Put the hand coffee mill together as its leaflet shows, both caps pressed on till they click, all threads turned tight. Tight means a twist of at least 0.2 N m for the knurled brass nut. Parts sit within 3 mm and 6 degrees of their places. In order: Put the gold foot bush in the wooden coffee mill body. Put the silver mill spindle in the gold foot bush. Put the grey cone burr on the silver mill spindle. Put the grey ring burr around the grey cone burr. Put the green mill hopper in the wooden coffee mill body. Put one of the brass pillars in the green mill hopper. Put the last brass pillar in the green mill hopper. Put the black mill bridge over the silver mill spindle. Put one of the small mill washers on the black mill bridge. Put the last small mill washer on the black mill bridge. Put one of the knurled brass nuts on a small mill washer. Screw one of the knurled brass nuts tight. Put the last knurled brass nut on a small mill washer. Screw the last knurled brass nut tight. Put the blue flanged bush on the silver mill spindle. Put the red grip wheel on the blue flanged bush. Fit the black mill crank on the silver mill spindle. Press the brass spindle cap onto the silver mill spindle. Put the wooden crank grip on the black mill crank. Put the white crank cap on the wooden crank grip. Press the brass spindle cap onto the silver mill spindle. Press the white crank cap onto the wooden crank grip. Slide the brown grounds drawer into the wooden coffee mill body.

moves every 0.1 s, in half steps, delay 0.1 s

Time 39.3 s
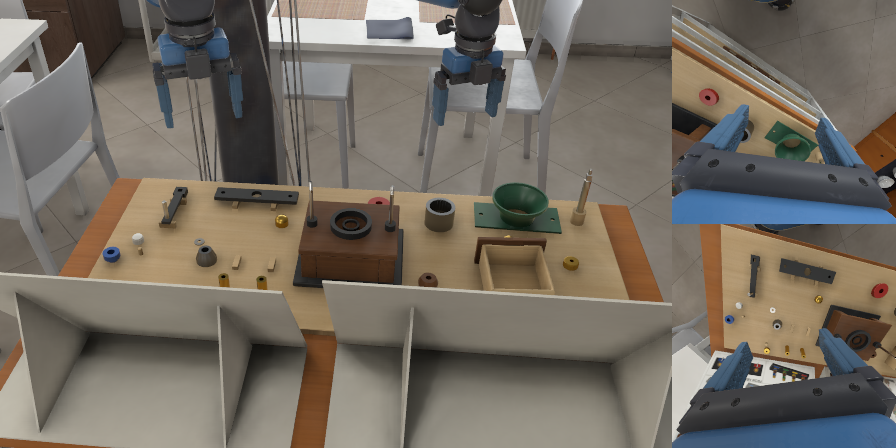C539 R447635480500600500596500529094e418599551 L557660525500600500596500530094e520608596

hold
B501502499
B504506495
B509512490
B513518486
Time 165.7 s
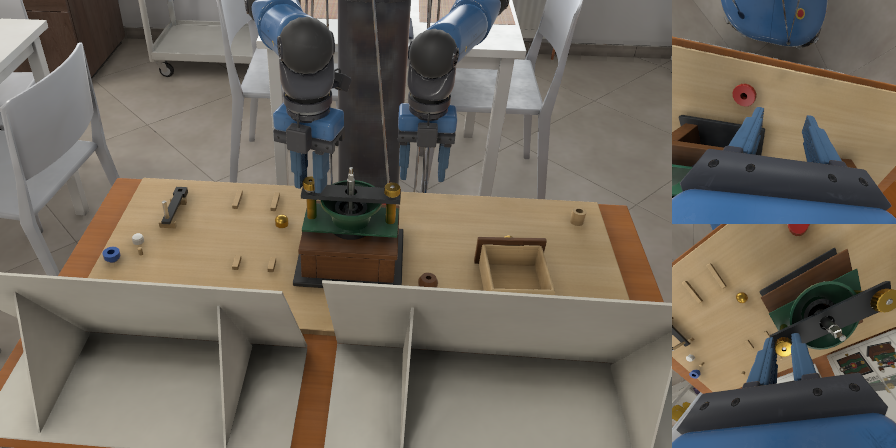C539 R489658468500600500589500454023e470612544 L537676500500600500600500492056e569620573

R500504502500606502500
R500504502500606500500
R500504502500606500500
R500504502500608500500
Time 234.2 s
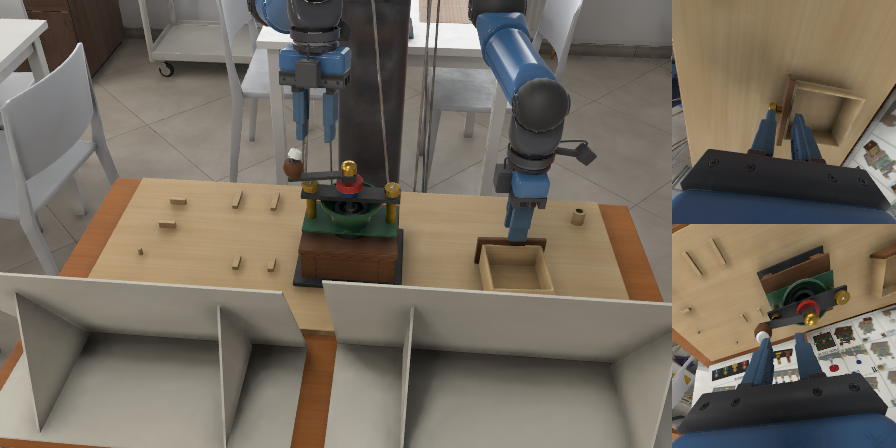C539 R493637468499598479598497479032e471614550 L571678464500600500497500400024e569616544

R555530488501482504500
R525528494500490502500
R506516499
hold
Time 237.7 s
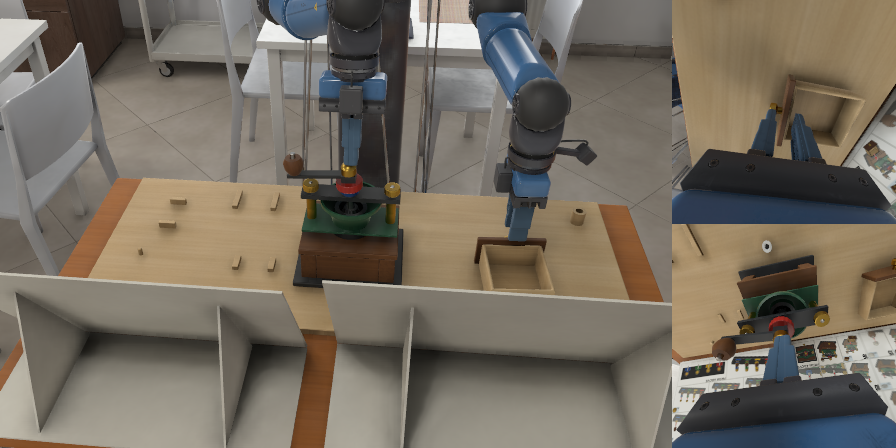C539 R504646466498598479600500490000e475613549 L571678464500600500497500400024e569616544

R500472502498500490500
R497464509495502481500
R484466523491502463500
R472476537491502447500
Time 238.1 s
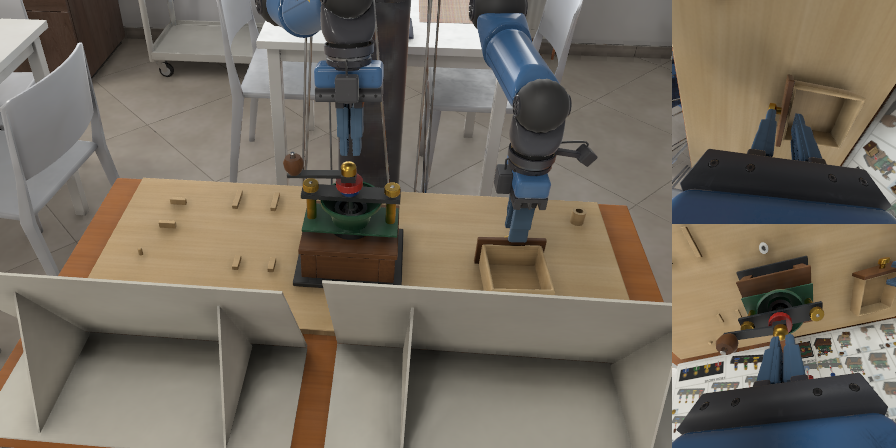C539 R504640467505597478599493490004e474613549 L571679464500600500497500400024e569616544

R462486539489504437500
R460494536490504431540
R457502530490502431540
R455508522490502431540
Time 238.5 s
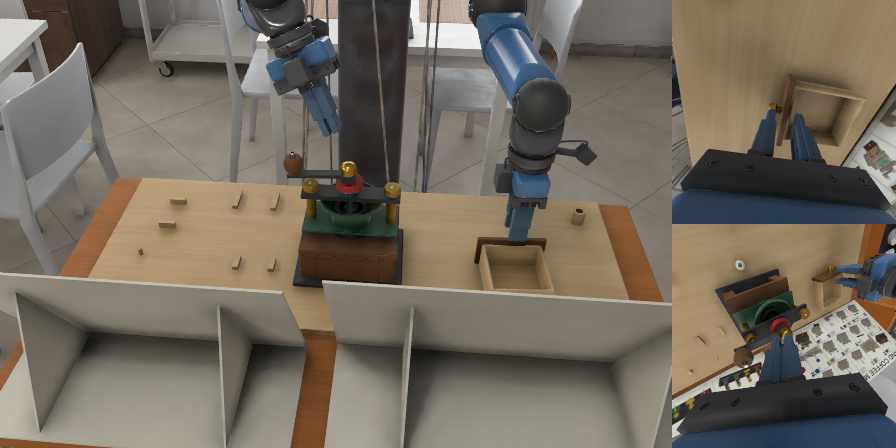C539 R496637475546583470585449490004e463619566 L571678464500600500497500400024e569616544

R452512515492502430540
R446516507492500432540
R442522494492500432533
R440526484493498434500
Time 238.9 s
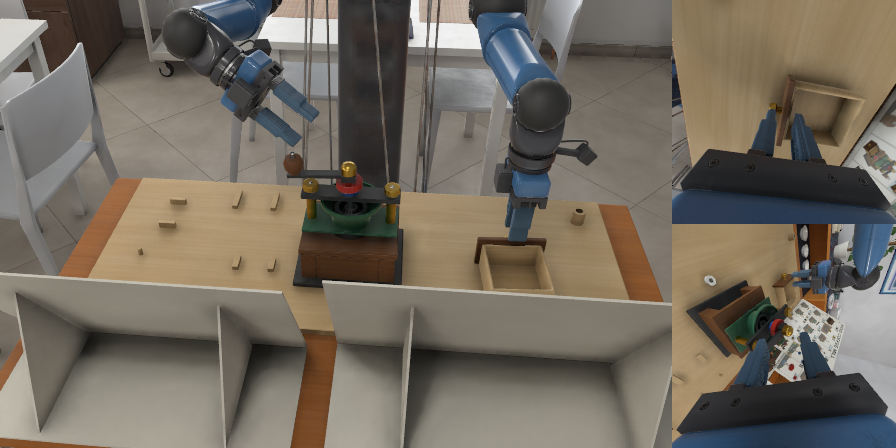C539 R485639479581547465548413494051e459620575 L571678464500600500497500400024e569616544

R449526474494498444500
R466526467496498456500
R495516472497500474500
R521506482
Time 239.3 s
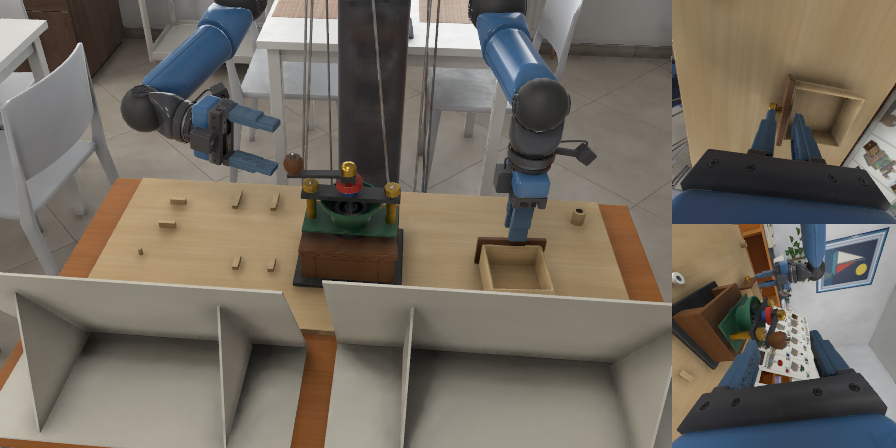C539 R474646472594504465504400499070e452617561 L571678464500600500497500400024e569616544

R523502494500500500500
R510500500
hold
hold
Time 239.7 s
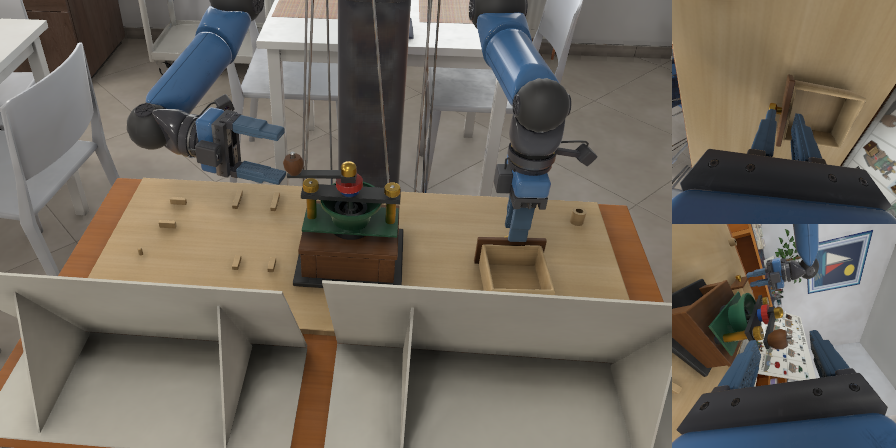C539 R478646471594503465503400500070e452617560 L571679464500600500497500400024e569616544

hold
hold
R515500495
R529498489
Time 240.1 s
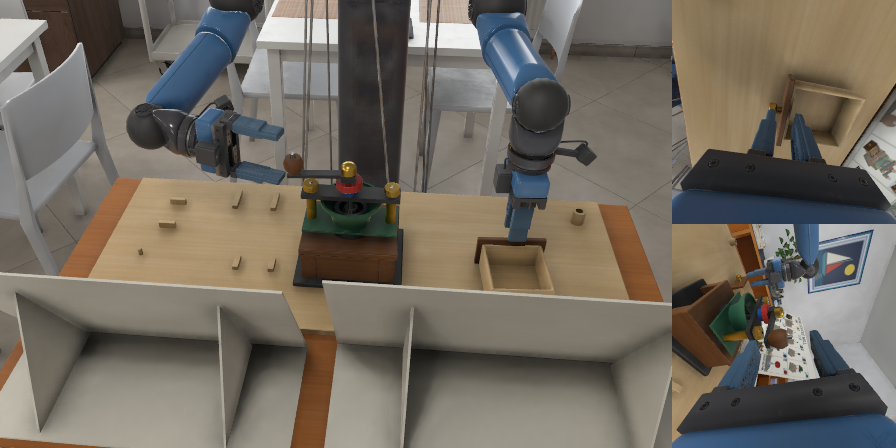C539 R477646471594503465503400500070e452617560 L571679464500600500497500400024e569616544

R532498488500500498500
R529498489500500498460
R517500493500500500460
R506500497500500500460
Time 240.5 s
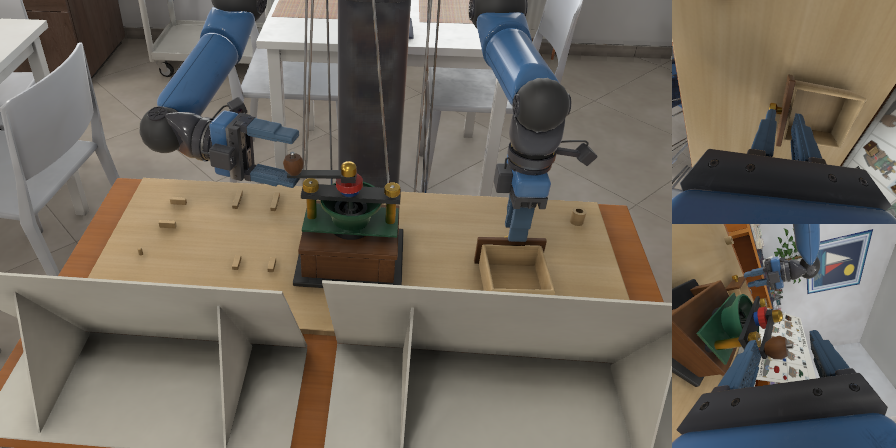C539 R484646468594502465502400500070e453617560 L571678464500600500497500400024e569616544

hold
R500500500500500500460
R500498500500500500460
R500498500500500500490
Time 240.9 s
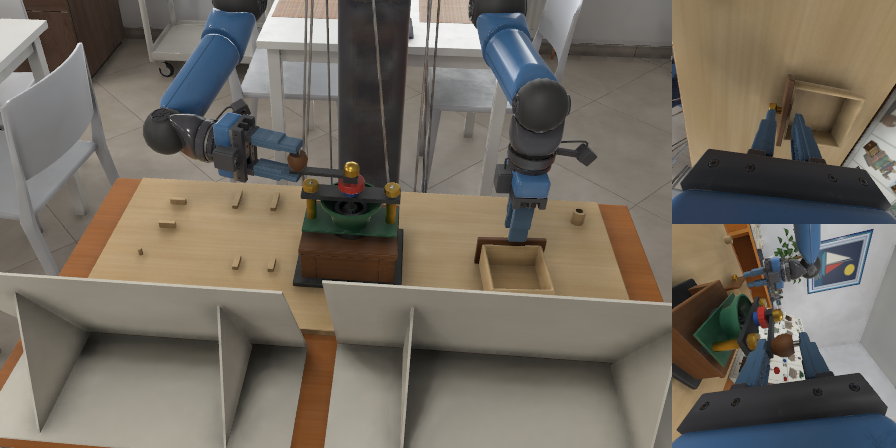C539 R485646468594502465502400499042e454617559 L571679464500600500497500400024e569616544

R500498500500500500490
R500498500500500500490
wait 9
R498498502500500500528
hold
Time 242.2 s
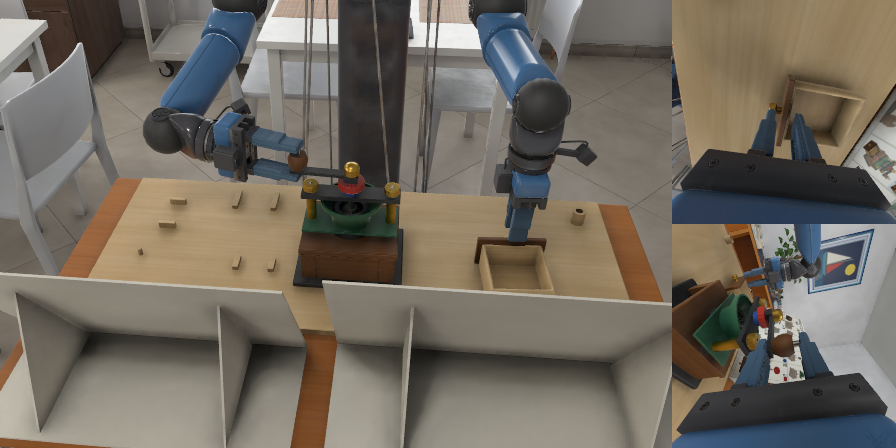C539 R485646468594502466502400499042e454617559 L571679464500600500497500400024e569616544

hold
hold
R500500500
hold
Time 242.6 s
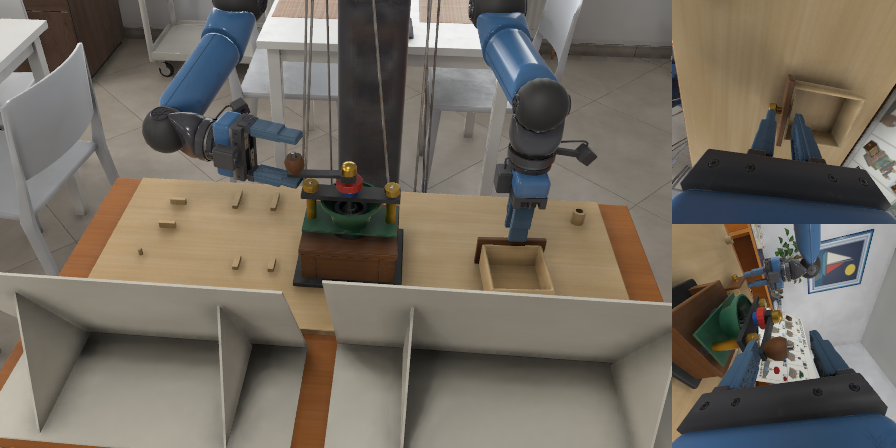C539 R485646468594502465502400499070e454617559 L571678464500600500497500400024e569616544

hold
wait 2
R496500503
R479500510
R460498517
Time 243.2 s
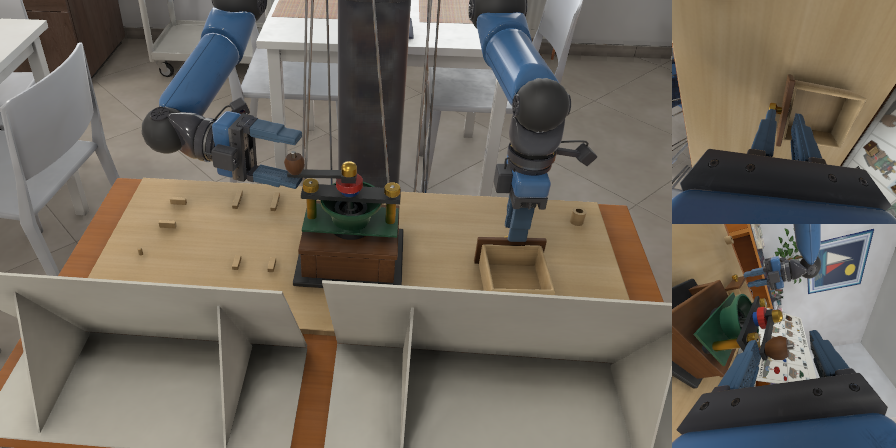C539 R484646468594502466502400499070e454617559 L571679464500600500497500400024e569616544

R457488522504500499500
R460476529510502498500
R459456546516502497500
R458438560522504496500
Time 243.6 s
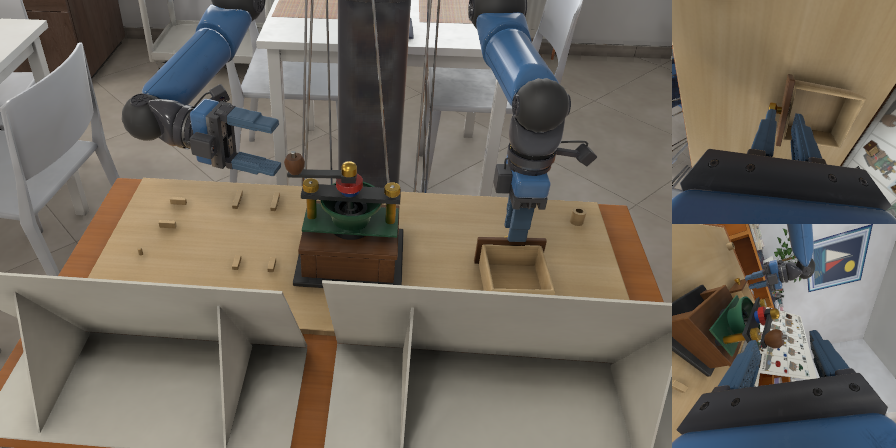C539 R474642474593504465502400494070e453618563 L571679464500600500497500400024e569616544

R468434571528504497500
R483440576532504496500
R508460566530506495500
R529486550529506493463
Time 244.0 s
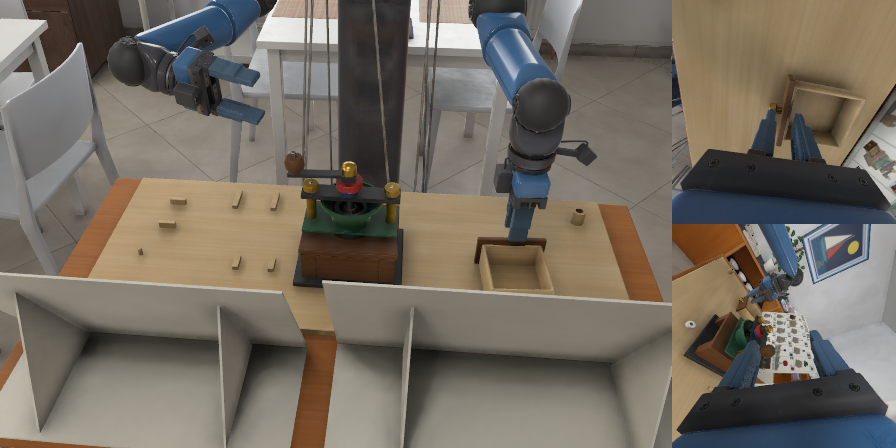C539 R469629491592511462498405470070e460620580 L571678464500600500497500400024e569616544

R553520535535508492500
R571546524541510493500
R577566511547514492500
R573578501553518491500
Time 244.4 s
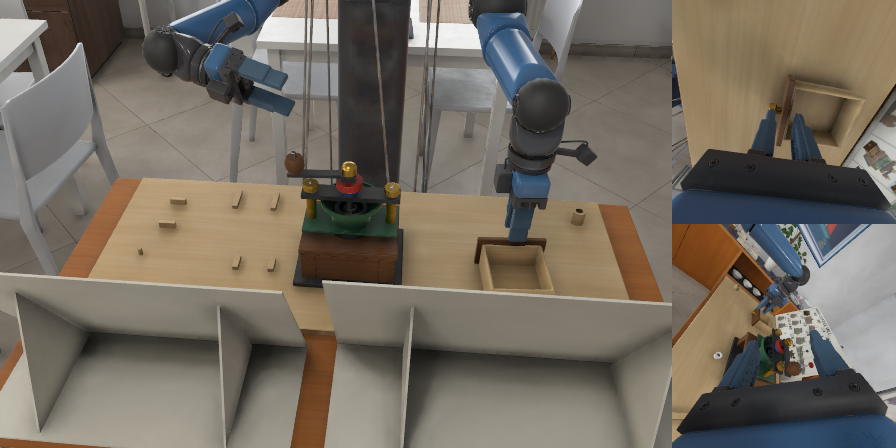C539 R481635496590517459491416446067e465620589 L571679464500600500497500400024e569616544

R566582496553520489500
R558582494553522489500
R549582491553524489500
R543584490551524489500
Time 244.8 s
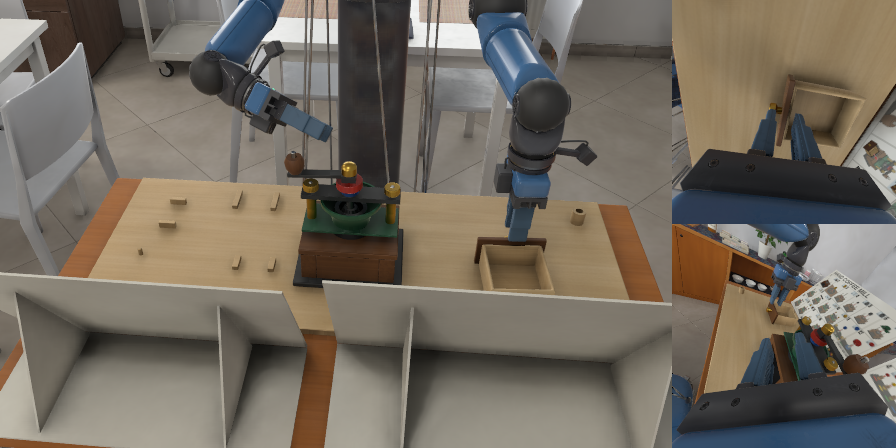C539 R495653495585527455475445420033e466619597 L571678464500600500497500400024e569616544

R537584489549526487500
R533586490548528485500
R525588492546530486500
R515588493543528488500
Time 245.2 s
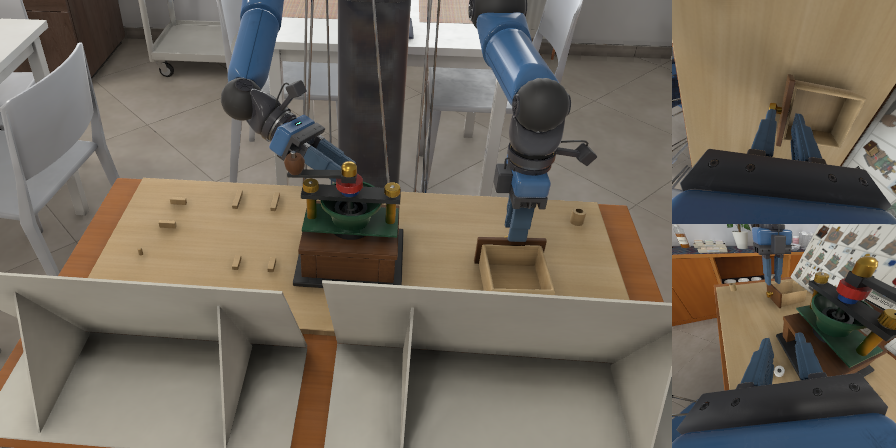C539 R504674493578537449451485414033e462619595 L571679464500600500497500400024e569616544

R508574497529520491500
R502552498515512495500
R500528500
hold
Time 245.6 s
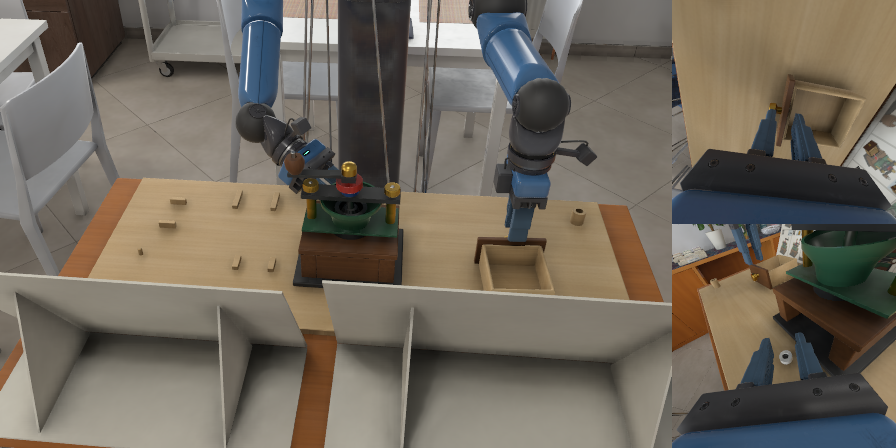C539 R505686492575541447442500418033e461620592 L571679464500600500497500400024e569616544

R500500500
hold
hold
R504504499
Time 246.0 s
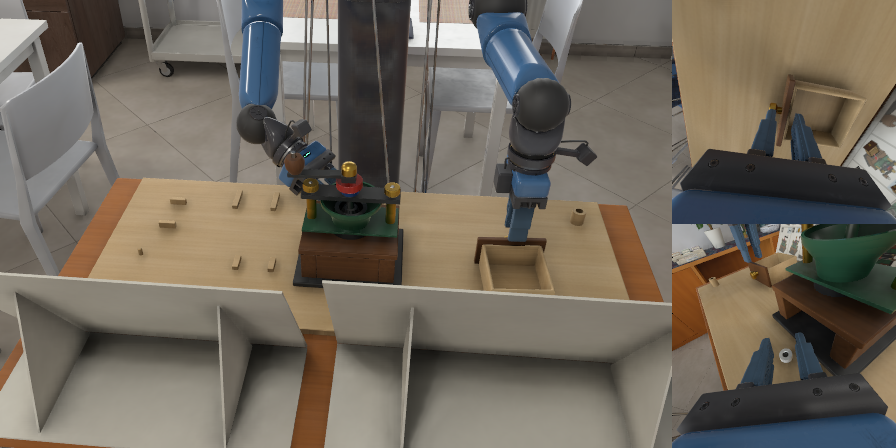C539 R505687493574541447442500418033e461620591 L571678464500600500497500400024e569616544

R506510499
R504514499498500498500
R502516500
R500516500500500500500
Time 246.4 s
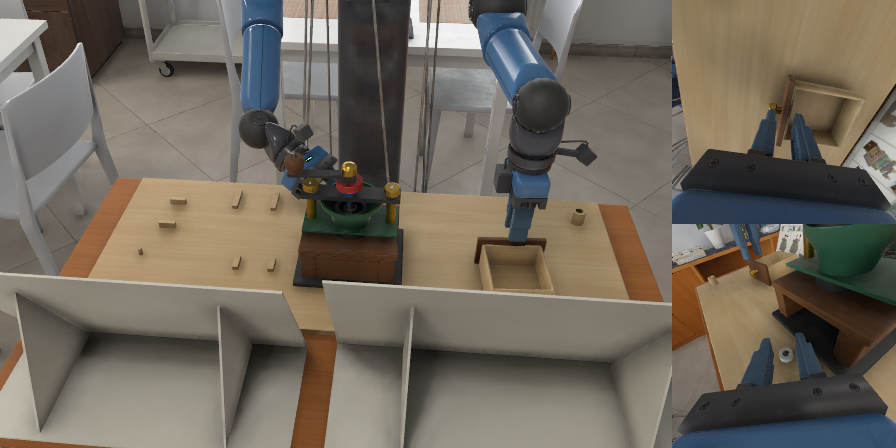C539 R506689492575540447442500418033e461620590 L571679464500600500497500400024e569616544

R500512500
R500506500
hold
hold
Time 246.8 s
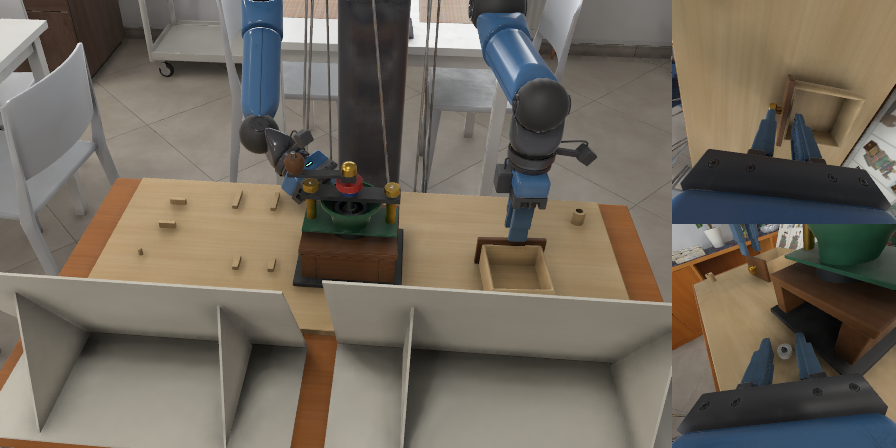C539 R506691492575541447442500418033e461620588 L571679464500600500497500400024e569616544

R500500500500500500467
hold
hold
hold
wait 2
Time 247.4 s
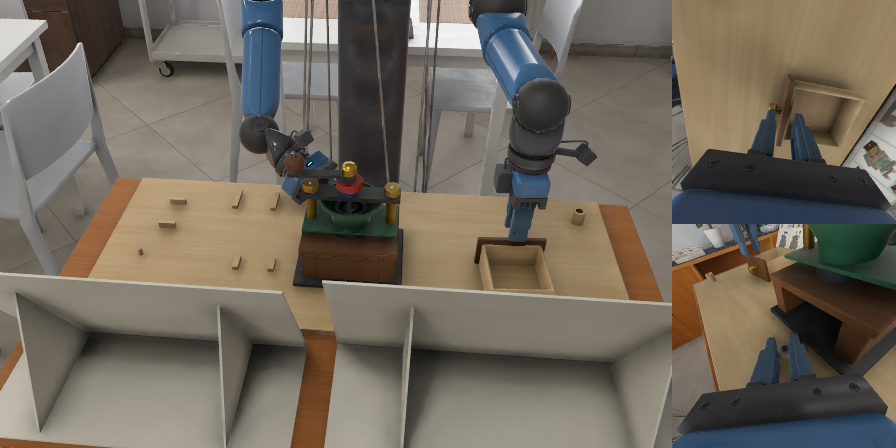C539 R506691492575540447442500418018e461620588 L571679464500600500497500400024e569616544

R500496502
R498488502501500504500
R498478500501500508500
R500474500502498510500
R500474502504498511500
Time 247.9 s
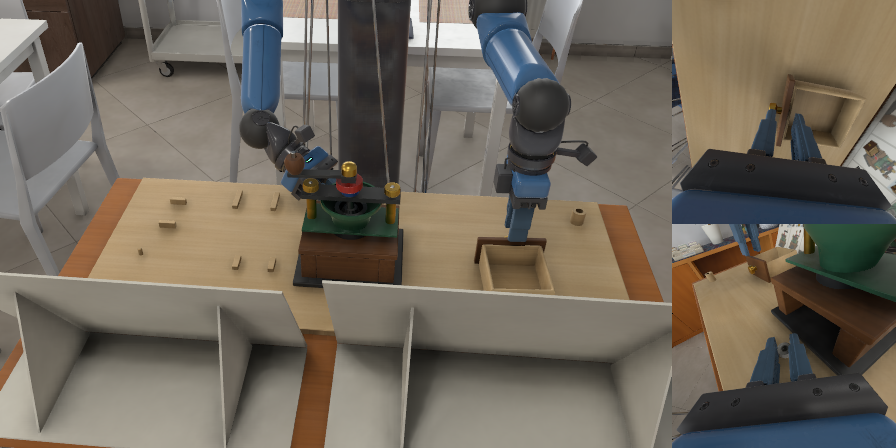C539 R506689492573543447442499418018e461620590 L571679464500600500497500400024e569616544

R501478504505498519500
R501484506507496529500
R501486506508494533500
R499490508508494533500
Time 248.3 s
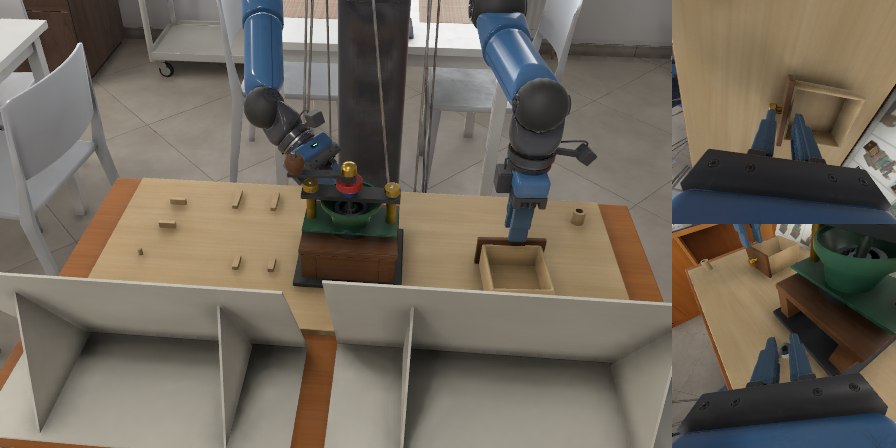C539 R506684493567556451445493417018e460619595 L571679464500600500497500400024e569616544

R499498508510494535500
R501504508510494535500
R501508506510494535500
R499510506512492534500
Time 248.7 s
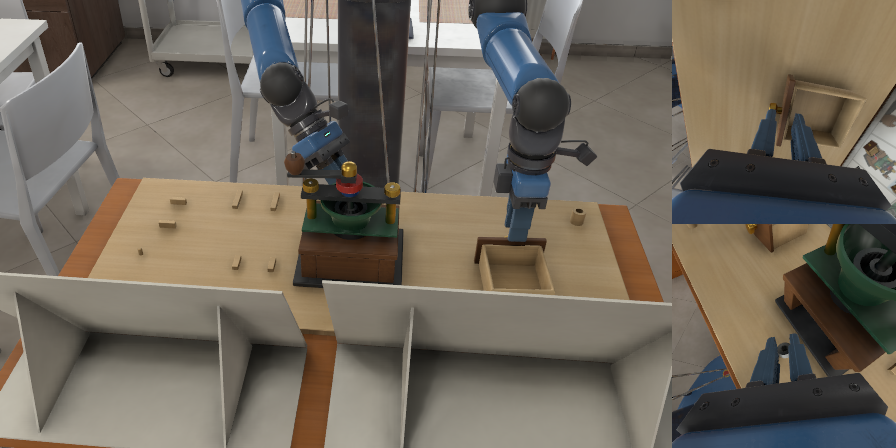C539 R506683495552575458452485414018e458619595 L571678464500600500497500400024e569616544

R497510505512492534500
R497512505512492534500
R497512507514490532500
R497510507514490532500
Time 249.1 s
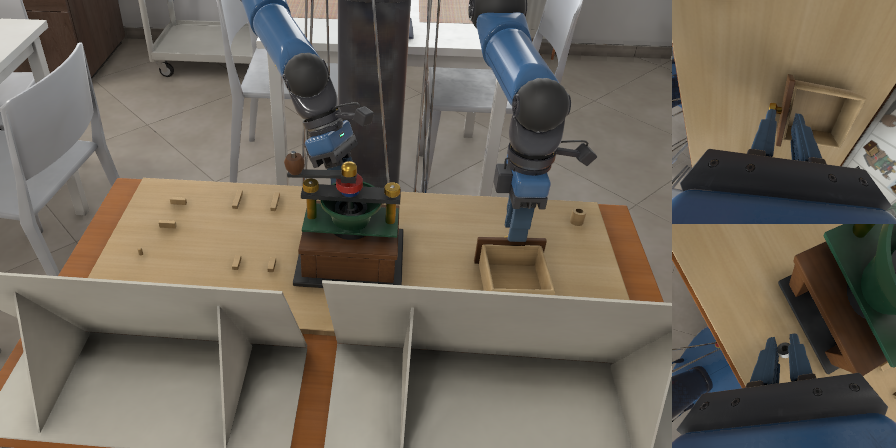C539 R506686496532589468461481410018e459620589 L571679464500600500497500400024e569616544

R495510505514490534500
R494510503516490534500
R495508505516490532500
R495508505516490532500
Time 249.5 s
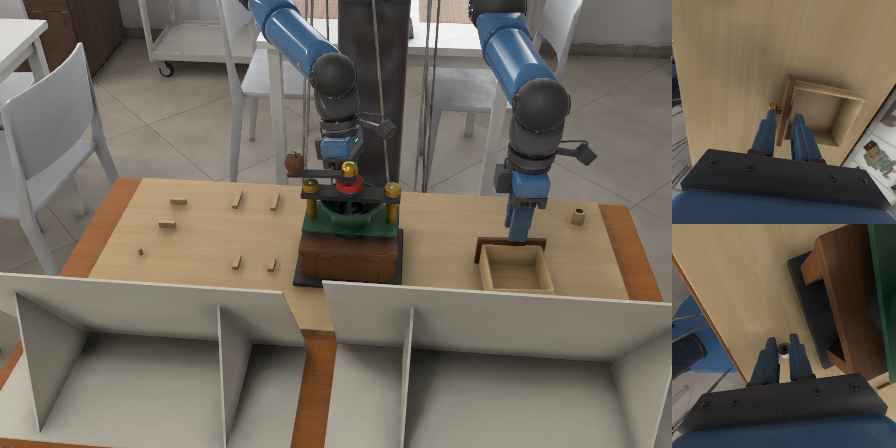C539 R505688497510597480473483405018e462620580 L571678464500600500497500400024e569616544

R493508505518490531500
R492506503517492529500
R494504503515492526500
R494504503514492524500
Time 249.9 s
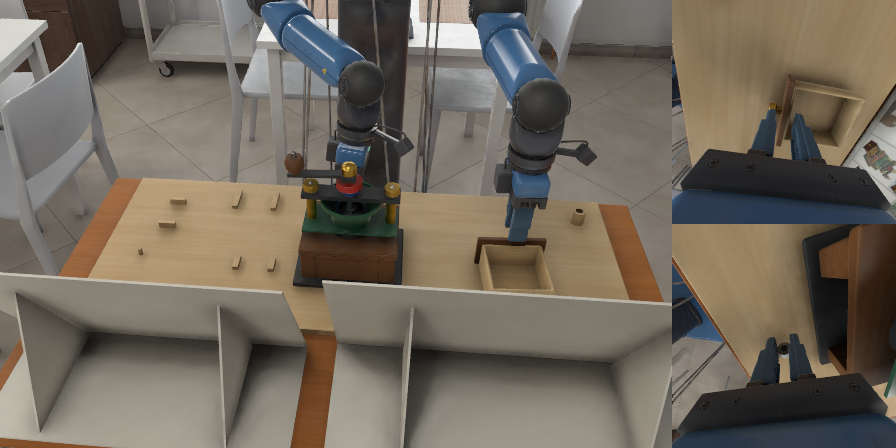C539 R503690498488599492483490402018e469619570 L571679464500600500497500400024e569616544

R495504505514492522500
R495504505513494518500
R496506503508496513500
R500508500505498507500
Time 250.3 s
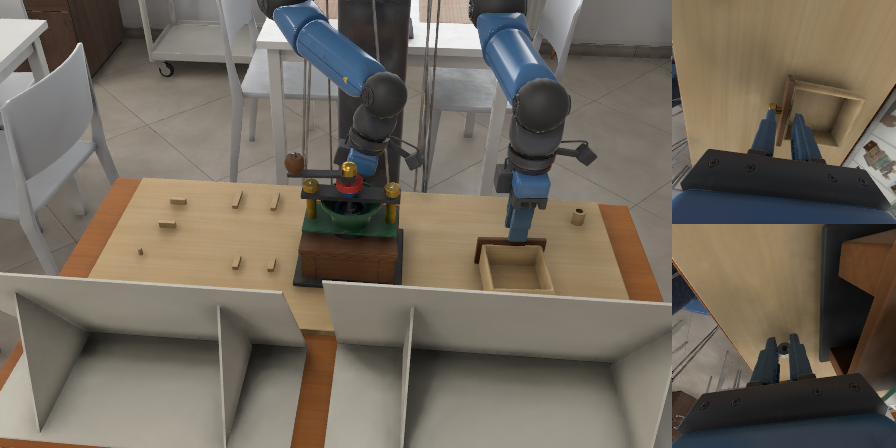C539 R502691499471596501490498401018e474617563 L571679464500600500497500400024e569616544

R500510500
R500510500500500502500
R498508502
hold
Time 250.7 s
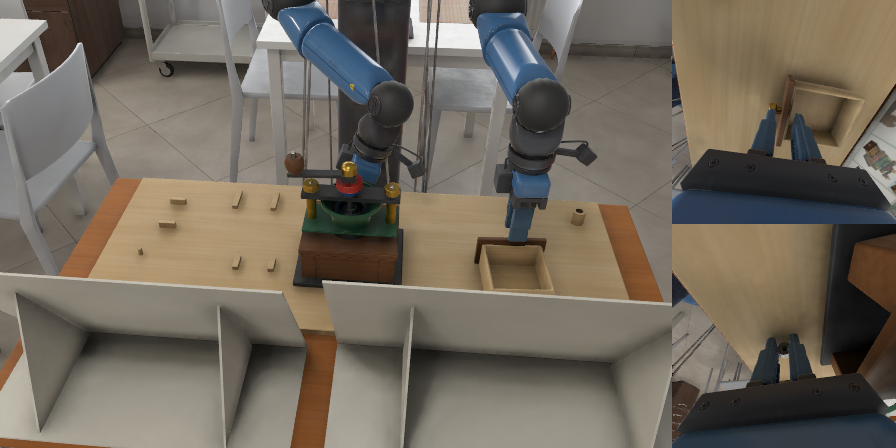C539 R502693499468595503491500400018e477616560 L571679464500600500497500400024e569616544

hold
R500500500500500500515
hold
hold
hold
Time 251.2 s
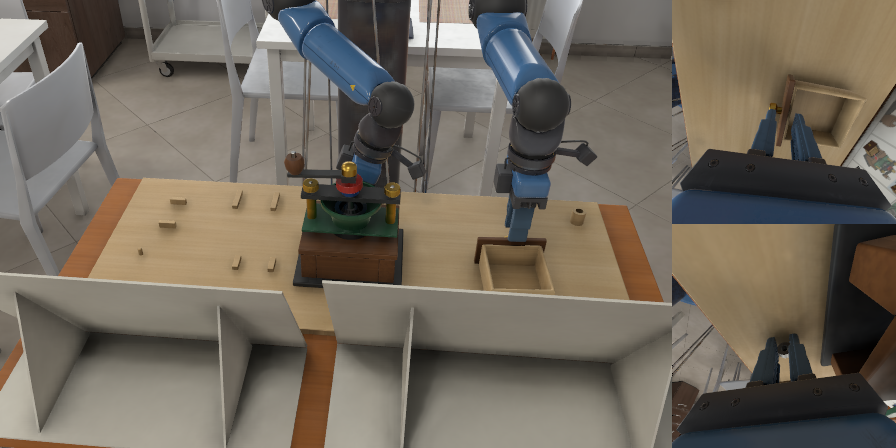C539 R502694499467594503491500400018e477616560 L571679464500600500497500400024e569616544

hold
hold
R500494500502500498500
R502480500501500492500
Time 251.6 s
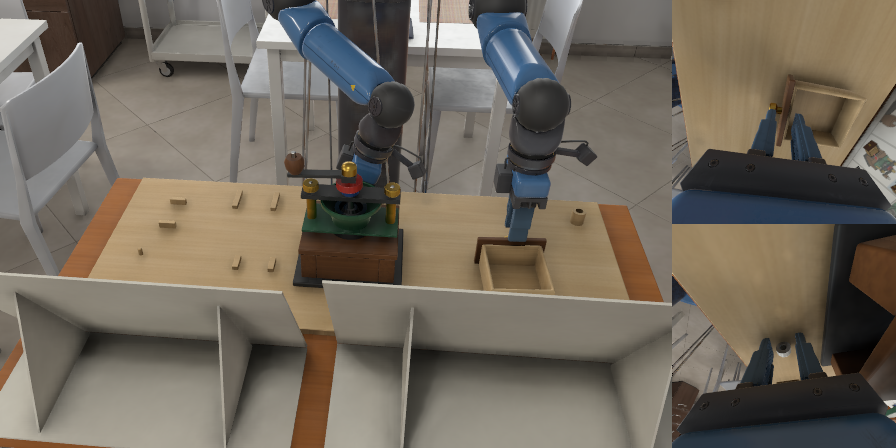C539 R502693499468595503491500400033e476617560 L571679464500600500497500400024e569616544

R504474499498500478500
R508478501495500462500
R510482500495500450500
R512480500494500442500
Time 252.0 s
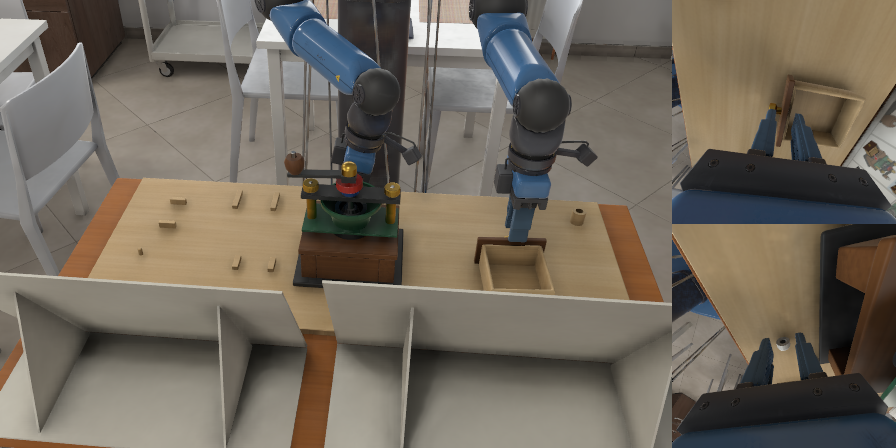C539 R503689499484599502491500400033e471618565 L571679464500600500497500400024e569616544

R512478498493500438500
R510476496495500438500
R508474497495500438500
R502474498493500436500
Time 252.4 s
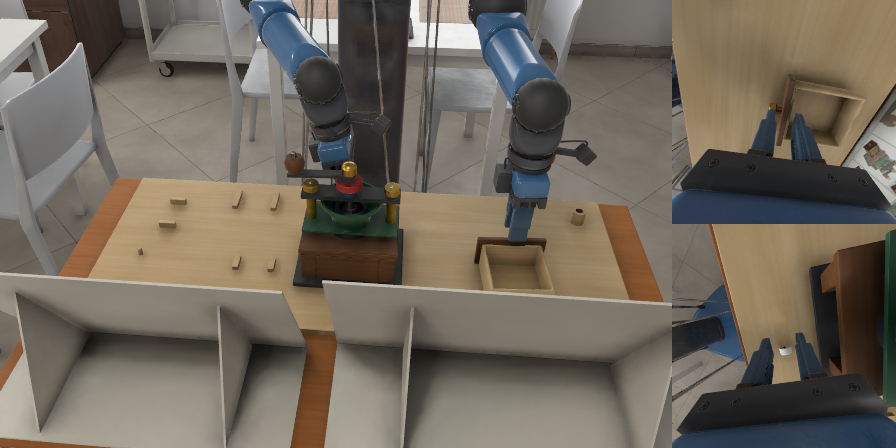C539 R505684498529596498491501400033e463620575 L571678464500600500497500400024e569616544

R493480497493502436500
R486486498495502438500
R480494501496500440500
R476504504494500442500
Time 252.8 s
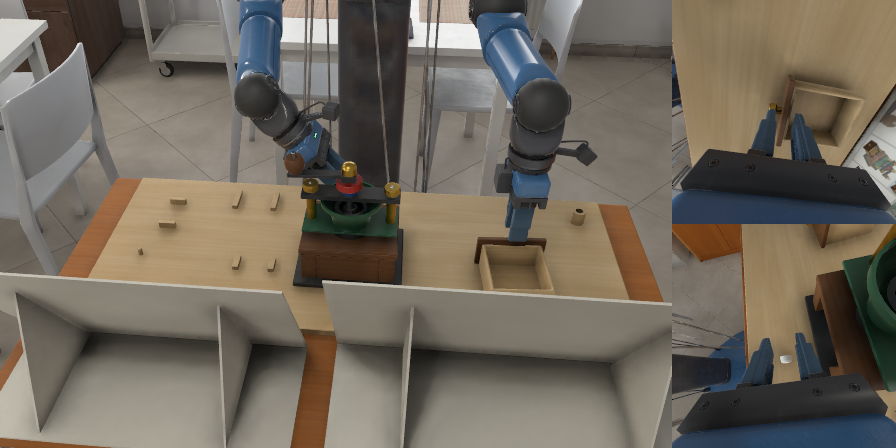C539 R504680498570571494491501400033e461620580 L571678464500600500497500400024e569616544

R481514507494500452500
R493524505497500472500
R501522504500500488500
R502510502499500496500
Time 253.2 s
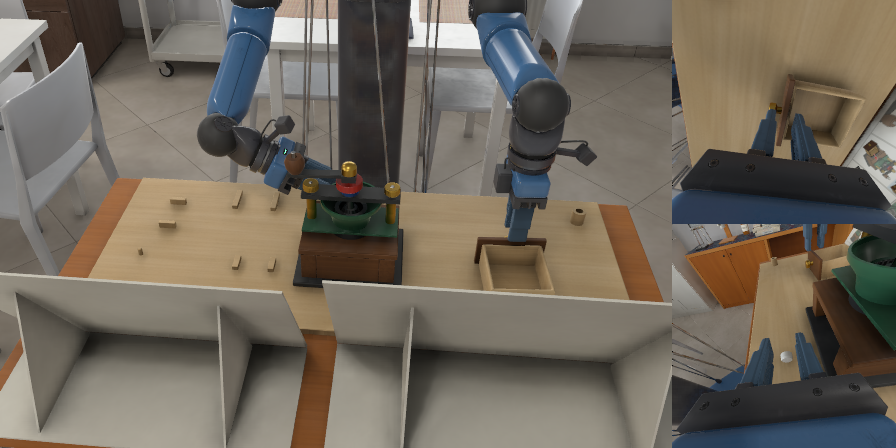C539 R500683499590542492491500400033e460620573 L571679464500600500497500400024e569616544

hold
hold
hold
R506506501500496500500
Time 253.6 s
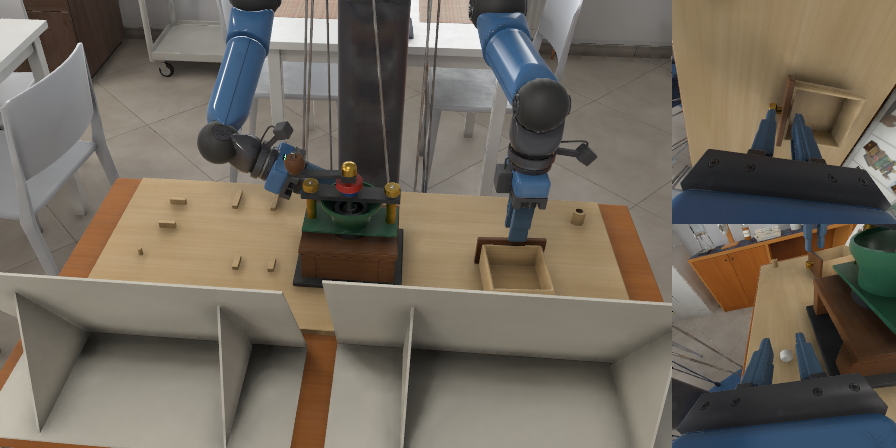C539 R500684499591541492491500400033e459620572 L571679464500600500497500400024e569616544

R513512502500492500500
R508520501
R502530502
R500528500
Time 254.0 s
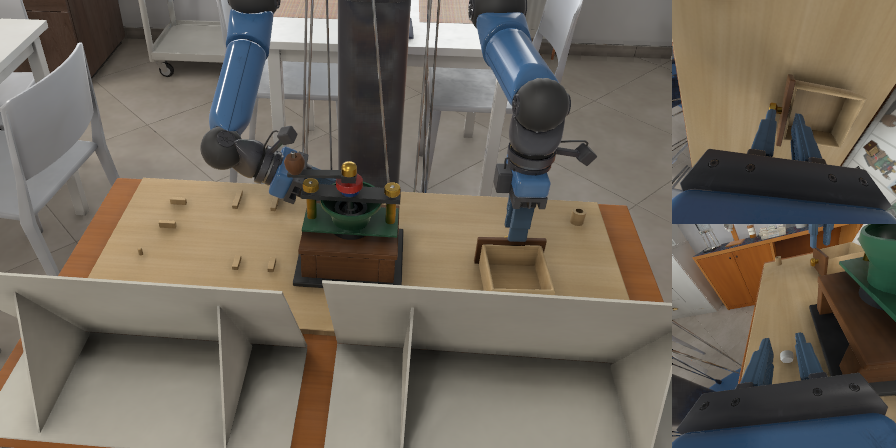C539 R502687499591541495494500400033e459619569 L571679464500600500497500400024e569616544

R498518500500500500467
R498510500
R500502500
hold
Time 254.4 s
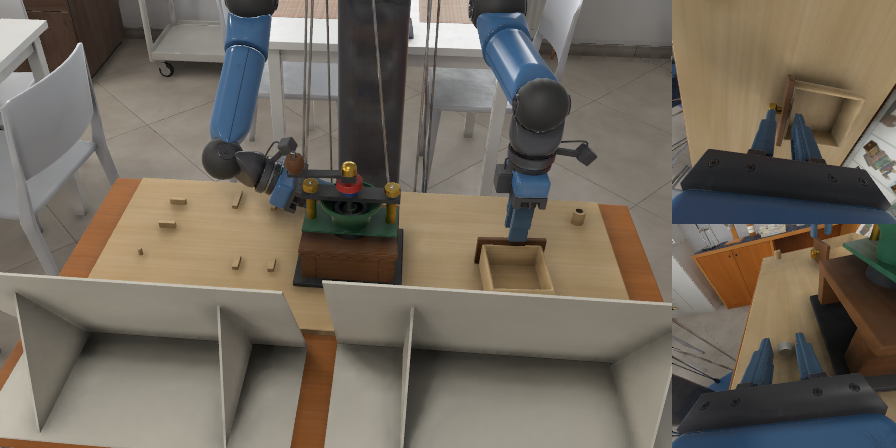C539 R502692499591540495494500400031e459619565 L571678464500600500497500400024e569616544

hold
hold
R500496500498500502500
R500474500494498503500
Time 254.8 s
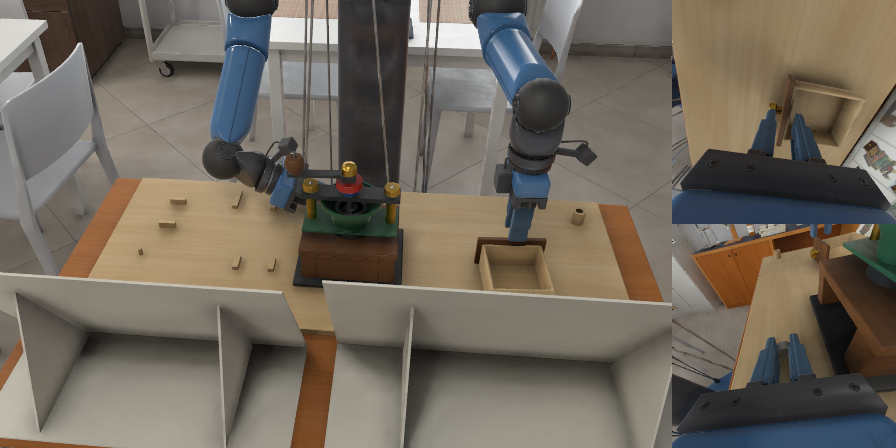C539 R502691499591541495494500400018e459619565 L571679464500600500497500400024e569616544

R500450498485494505500
R497432494467484510500
R494420489452476515500
R491422483444472518500
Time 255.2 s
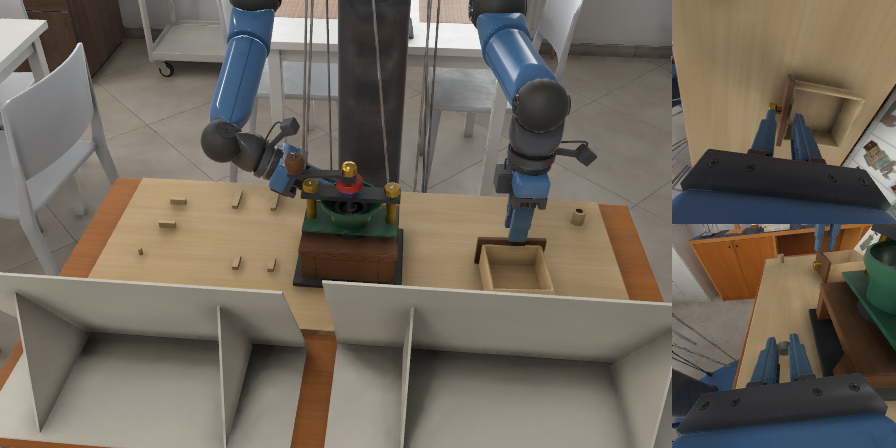C539 R502682499589545494500487401018e460620573 L571679464500600500497500400024e569616544

R490432479442468518500
R488440478442466518500
R486446476443464520500
R485450474445464520500
